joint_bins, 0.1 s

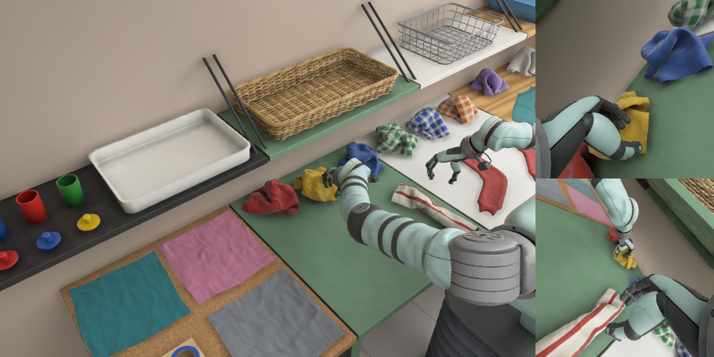R joints 31 61 -33 130 67 -83 61, 432 -198 143, 0 0 -100, 91 42 0, 41, tips 12 13 105, 18 66 105, 4 66 106. L joints 71 11 -66 43 40 -46 66, 672 -6 38, 16 -3 -99, -97 21 -16, 32, tips 13 -17 104, 18 -62 105, 3 -62 105. Torso joints 238. Base. Camera -129 776 1028, 63 -43 -65, -58 -81 -4

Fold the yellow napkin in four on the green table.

128 128 128 128 128 128 128 130 128 128 128 128 128 128 128 128 128 128 125 128 122 128 132 125 103 128 128 128 128 128 128 128 128 128 128 128 128 128
